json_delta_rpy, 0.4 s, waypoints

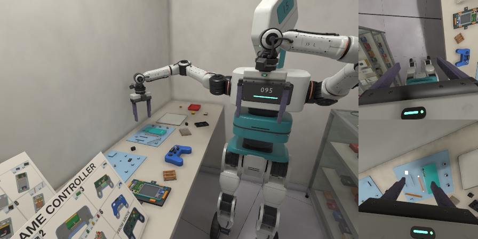R 84 -720 130, 0 1 -100, -91 42 1, 88. L 373 -15 348, 0 0 -100, 0 -100 0, 128. Base. Camera 1087 -6 611, -84 -38 -38, -41 91 -1

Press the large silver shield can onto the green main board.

{"right": {"position": {"x": 47.3, "y": -31.3, "z": -61.0}, "rotation": {"roll": -0.9, "pitch": 0.0, "yaw": 2.3}, "grip": 0.33}, "left": {"position": {"x": 0.1, "y": 0.0, "z": -0.1}}, "base": {"forward": 0.1, "left": 0.0, "turn_left": 0.0}}
